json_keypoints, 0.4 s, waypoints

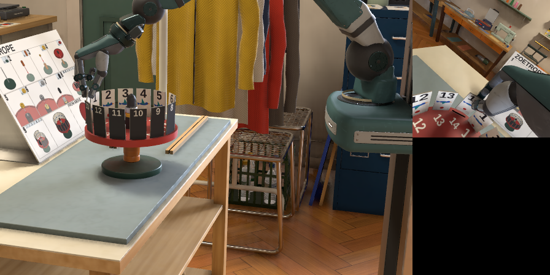R 718 177 191, 9 20 -98, 100 -1 9, 0, tips 15 39 125, 17 52 126, 7 43 69. Camera 363 1689 541, 5 -96 -28, -100 -6 2
{"arm": {"points": [706.7, 153.4, 308.3, 707.7, 177.5, 190.4, 727.6, 177.4, 192.2], "thumb": [14.8, 39.0, 124.6], "index": [16.6, 52.2, 125.7], "middle": [6.6, 43.3, 69.2]}}

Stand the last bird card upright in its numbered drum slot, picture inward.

{"arm": {"points": [710.3, 151.7, 304.1, 707.0, 178.7, 186.8, 727.3, 177.7, 187.7], "thumb": [15.2, 44.7, 123.0], "index": [17.5, 46.3, 123.8], "middle": [6.6, 43.3, 69.7]}}
